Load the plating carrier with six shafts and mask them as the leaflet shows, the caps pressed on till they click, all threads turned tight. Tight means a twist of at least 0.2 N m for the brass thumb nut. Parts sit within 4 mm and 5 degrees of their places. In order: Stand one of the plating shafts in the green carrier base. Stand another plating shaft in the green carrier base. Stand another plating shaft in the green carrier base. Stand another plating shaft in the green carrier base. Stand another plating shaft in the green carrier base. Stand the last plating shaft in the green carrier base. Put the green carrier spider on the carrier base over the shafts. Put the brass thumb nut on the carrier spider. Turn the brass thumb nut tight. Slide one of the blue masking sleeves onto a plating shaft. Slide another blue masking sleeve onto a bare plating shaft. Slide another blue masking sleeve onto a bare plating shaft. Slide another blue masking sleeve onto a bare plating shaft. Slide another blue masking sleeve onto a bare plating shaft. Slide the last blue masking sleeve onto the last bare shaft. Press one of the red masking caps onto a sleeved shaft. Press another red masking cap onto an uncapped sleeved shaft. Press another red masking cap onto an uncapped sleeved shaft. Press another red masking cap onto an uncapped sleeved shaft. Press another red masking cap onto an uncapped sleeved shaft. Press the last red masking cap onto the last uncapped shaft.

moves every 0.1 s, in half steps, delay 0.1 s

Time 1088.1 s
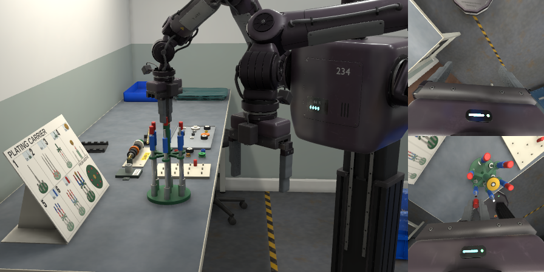C516 R470595617500600500566500575013e519492567 L528588471500600500570500429110e602506468

R497512505
R497516505
R500524504
R501528503
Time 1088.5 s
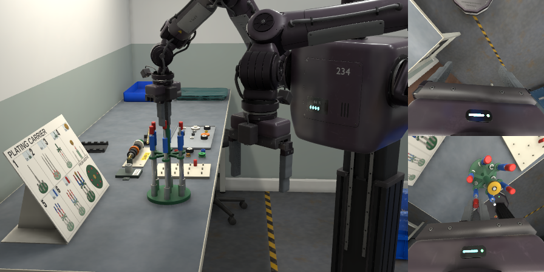C516 R469599618500600500566500575013e515494568 L528588471500600500570500429110e602506468

R502528501
R503526499499500502500
R504522500
R504518500
